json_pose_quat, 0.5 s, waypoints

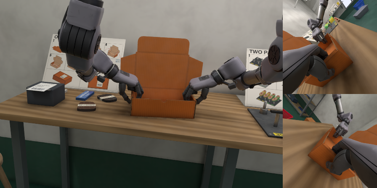R 364 -89 44, 20 21 -96, -2 98 21, 4, tips 15 40 121, 22 59 123, 5 59 123, -12 44 57, -28 40 51. L 364 163 46, 20 -20 -96, 1 98 -21, 12, tips 16 -36 122, 22 -63 125, 5 -63 124, -12 -43 56, -28 -39 53. Base. Camera -601 171 371, 96 -4 -29, -3 -100 6
{"right": {"position": [0.364, -0.089, 0.044], "rotation": [0.098, 0.001, 0.990, 0.105], "gripper": 0.004, "thumb": [0.015, 0.040, 0.121], "index": [0.022, 0.059, 0.123], "middle": [0.005, 0.059, 0.123], "ring": [-0.012, 0.044, 0.057], "little": [-0.028, 0.040, 0.051]}, "left": {"position": [0.364, 0.163, 0.046], "rotation": [0.103, -0.007, 0.989, -0.104], "gripper": 0.012, "thumb": [0.016, -0.036, 0.122], "index": [0.022, -0.063, 0.125], "middle": [0.005, -0.063, 0.124], "ring": [-0.012, -0.043, 0.056], "little": [-0.028, -0.039, 0.053]}, "base": [0.000, 0.000, 0.000]}

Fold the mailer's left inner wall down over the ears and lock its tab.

{"right": {"position": [0.359, -0.087, 0.033], "rotation": [0.087, 0.004, 0.991, 0.105], "gripper": 0.000, "thumb": [0.018, 0.057, 0.114], "index": [0.021, 0.051, 0.120], "middle": [0.005, 0.052, 0.120], "ring": [-0.012, 0.043, 0.056]}, "left": {"position": [0.357, 0.164, 0.028], "rotation": [0.089, -0.009, 0.994, -0.064], "gripper": 0.000, "thumb": [0.018, -0.057, 0.113], "index": [0.021, -0.051, 0.121], "middle": [0.005, -0.053, 0.120], "little": [-0.028, -0.040, 0.051]}}
